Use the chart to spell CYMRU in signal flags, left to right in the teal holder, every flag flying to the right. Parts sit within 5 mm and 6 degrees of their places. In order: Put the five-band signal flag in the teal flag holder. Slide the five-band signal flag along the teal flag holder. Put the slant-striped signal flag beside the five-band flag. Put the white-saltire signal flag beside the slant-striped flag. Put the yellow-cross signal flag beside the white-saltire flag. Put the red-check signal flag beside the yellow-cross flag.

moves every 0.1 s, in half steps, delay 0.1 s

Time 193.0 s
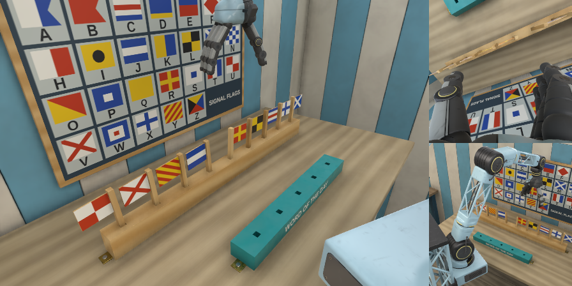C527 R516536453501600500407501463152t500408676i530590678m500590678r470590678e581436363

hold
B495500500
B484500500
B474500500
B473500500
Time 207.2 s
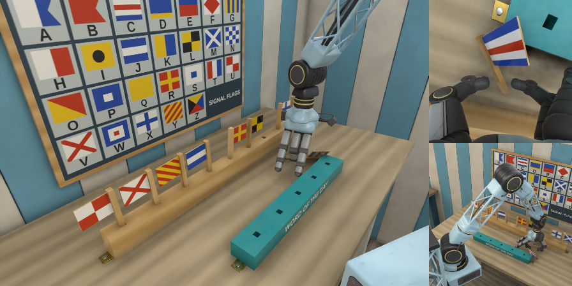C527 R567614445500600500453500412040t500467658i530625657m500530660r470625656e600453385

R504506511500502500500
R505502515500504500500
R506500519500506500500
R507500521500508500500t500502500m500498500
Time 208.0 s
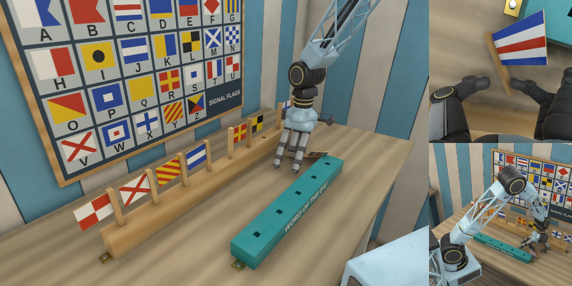C527 R570616453500600500445500416034t500469657i530623658m500527659r470624658e601456389

R507500517500508500500t500500501i500501499m500500501r500501499
R506500513502508499500t500503501i500504496m500498501
R506500513502508499500t500502499i500505496m500496499r500502498
R508500512500508500500t500501500i500505496m500499500
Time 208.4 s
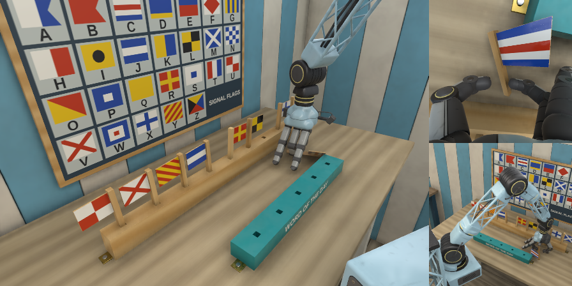C527 R571616457500600500440500420031t500471658i530620661m500525660r470622659e601457390

R508500512500506500500t500504500m500498500
R507498508500504500500t500501500i500502498m500498500
R504498507500504500500t500504498i500498502m500493497r500499500
R504500507500504500500t500502500i500501499m500500501r500503497
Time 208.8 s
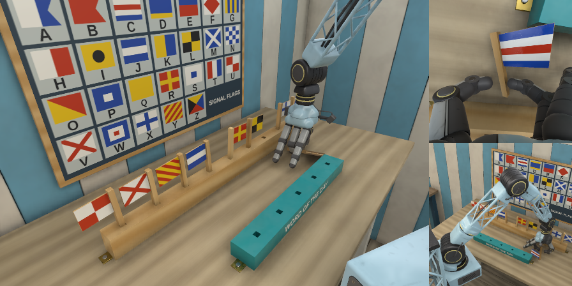C527 R573615459500600500437500422026t500473658i530624658m500522659r470621660e601458391

R504500505t500502499i500499500m500498499
Rt500501501i500501499m500503502
Ri500503497r500503497
Rr500503497
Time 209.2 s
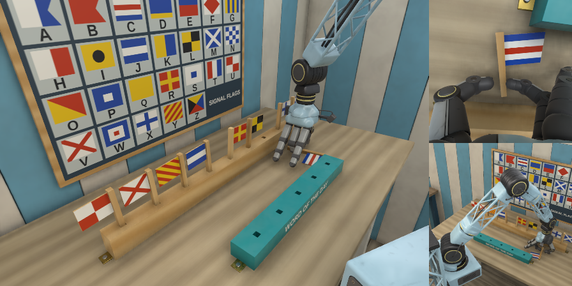C527 R573615460500600500436500423022t500475657i530621661m500521659r470620661e601458391

hold
Ri500504496r500503497
Rr500503497
Rr500503497
Ri500503497r500504497
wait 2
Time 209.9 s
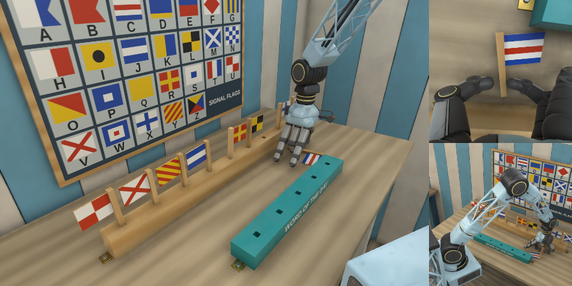C527 R573615460500600500436500423023t500475658i530621660m500522660r470617663e601458391

R501500496500498500500r500505496
R503500491500494500500i500503497r500505496
R507500489500492500500r500504496
R510500491500488500500
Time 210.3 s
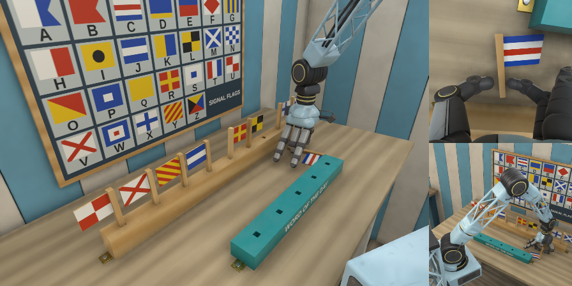C527 R574616459500600500438500421023t500475658i530621661m500522660r470623659e602457391

R510504491500488500500i500503497r500503497
R510506491500490500500r500503497
R506506492500492500500
R503504495i500503497
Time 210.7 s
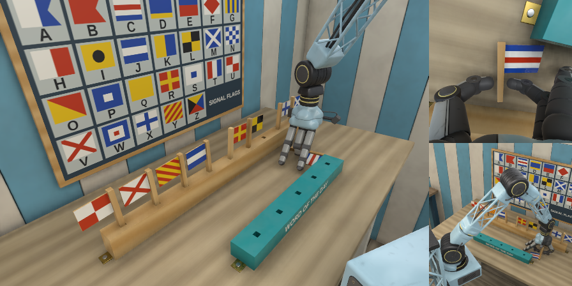C527 R576616457500600500445500417023t500475658i530619662m500522660r470621660e604457390

hold
Ri500505495r500503497
Rt500504500i500506494m500496500r500504496
Rt500505500m500495500
R500502500m500495500
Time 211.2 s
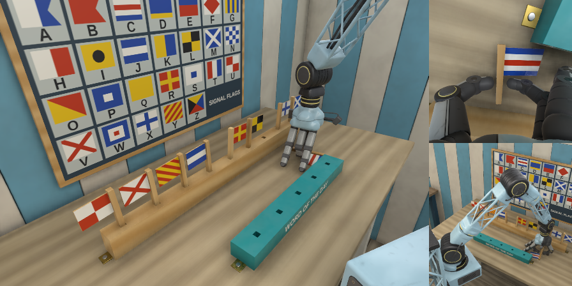C527 R576617456500600500446500416020t500477658i530619662m500521660r470620661e604457390

Rt500504500m500495500
Rt500503500m500495500
Rt500503500m500495500
Rt500504500m500495500
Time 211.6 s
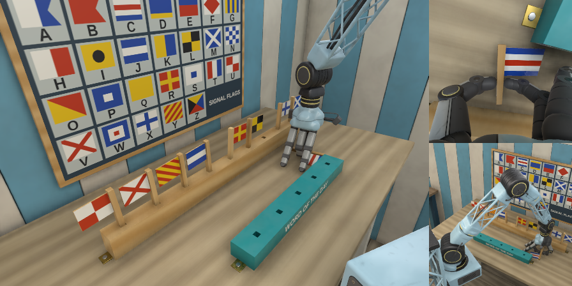C527 R576617456500600500446500416010t500481658i530619662m500515660r470620661e604457390

Rt500500499i500505496m500498499r500504496
Rt500501498i500501499m500496497r500501499
Ri500497502r500497503
Rt500503498i500494505m500495497r500495504
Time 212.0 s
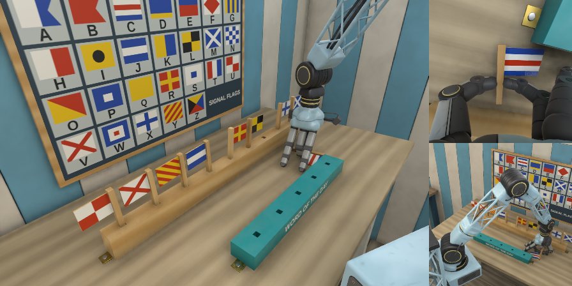C527 R576617456500600500446500416009t500481658i530620662m500513660r470619662e604457390

R503500501i500494504m500495498r500494505
hold
Rt500503499i500495504r500495504
Ri500492505r500495504
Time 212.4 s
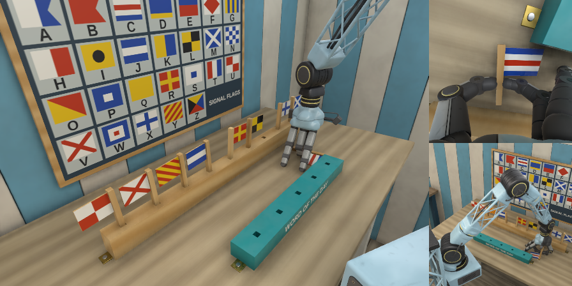C527 R576617456500600499446499416008t500482657i530616664m500513660r470616665e605457391

hold
Ri500496503
hold
hold
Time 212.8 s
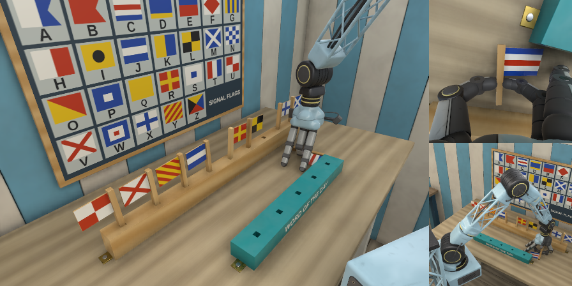C527 R576616456499600498445498416008t500482657i530613667m500513660r470613666e605457391

hold
hold
hold
R501496502
R501488502
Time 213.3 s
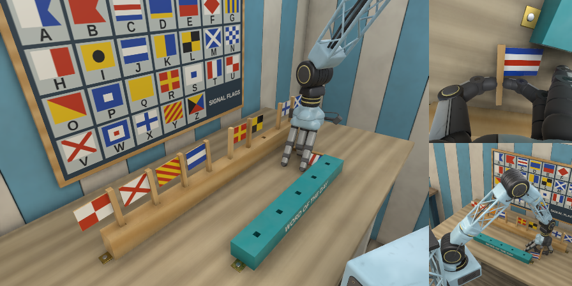C527 R576616456499600498445498416008t500482657i530613667m500513660r470613667e605457391

R500484500e487486485
R500482500e489488487
R500484500e496490489
R500484500e501490489
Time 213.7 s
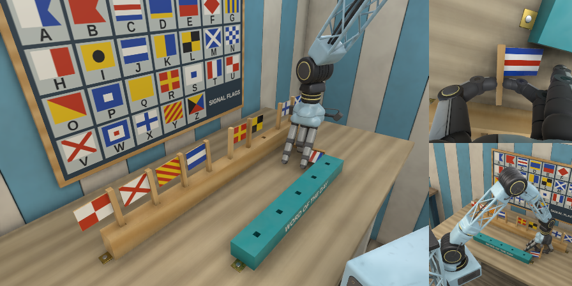C527 R576613456500600500445500416008t500482657i530611668m500513660r470611668e604455388

R500482500e501490489
R500482500
R500490500
hold
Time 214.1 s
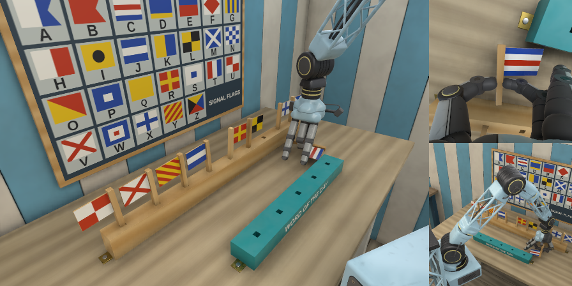C527 R576609456500600500446500416008t500482657i530611668m500513660r470611668e604453386

hold
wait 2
R502490499
R502482499
R502476499
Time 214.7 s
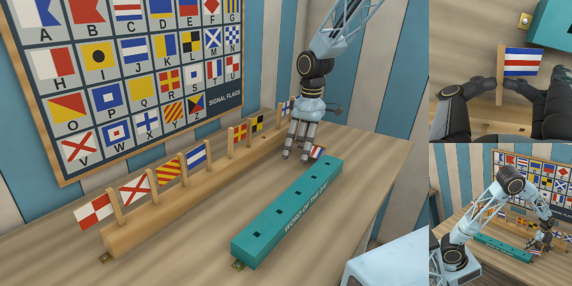C527 R576608456500600500446500416008t500482657i530611668m500513660r470611668e605452385

R502474499
R501472497
R501472496
R503472495
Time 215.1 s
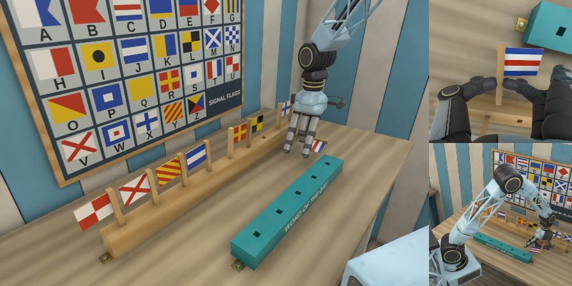C527 R577602456500600500445500416008t500482657i530611668m500513660r470611668e606449381

R503472497497502499500
R503472495494506496500
R503474497493510492500
R503474495490516489500
